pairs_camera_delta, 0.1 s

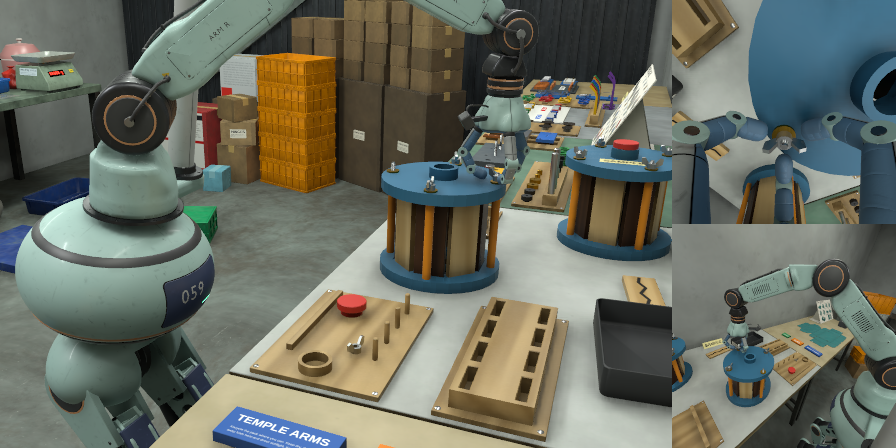R 284 -78 1209, -1 94 33, -11 -33 94, 35, tips 0 -26 132, 22 13 133, -22 13 132. Base. Camera 516, 0 -94 -33

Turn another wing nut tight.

position x=+0 y=+0 z=+0 rotation rx=+0.1 ry=-27.0 rz=-9.1 grip=+1 thumb thumb_x=+0 thumb_y=+1 thumb_z=+0 index index_x=+0 index_y=+0 index_z=+0 middle middle_x=+0 middle_y=+0 middle_z=+0 | base forward=+0 left=+0 turn_left=+0.0
